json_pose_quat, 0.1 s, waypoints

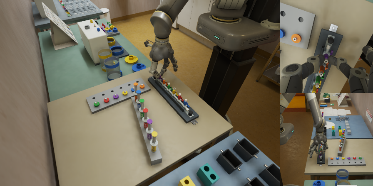R 420 38 80, 0 0 -100, -92 -39 0, 6, tips 0 -16 175, 30 94 176, 0 14 178, -30 94 177. Base. Camera 727 634 599, -22 -68 -70, -94 34 -4
{"arm": {"position": [0.420, 0.038, 0.080], "rotation": [0.001, 0.833, -0.554, 0.002], "gripper": 0.006, "thumb": [0.000, -0.016, 0.175], "index": [0.030, 0.094, 0.176], "middle": [0.000, 0.014, 0.178], "ring": [-0.030, 0.094, 0.177]}, "base": [0.000, 0.000, 0.000]}

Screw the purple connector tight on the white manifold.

{"arm": {"position": [0.418, 0.039, 0.080], "rotation": [0.002, 0.841, -0.541, 0.002], "gripper": 0.000, "thumb": [0.000, -0.009, 0.173], "middle": [0.000, 0.002, 0.173]}}
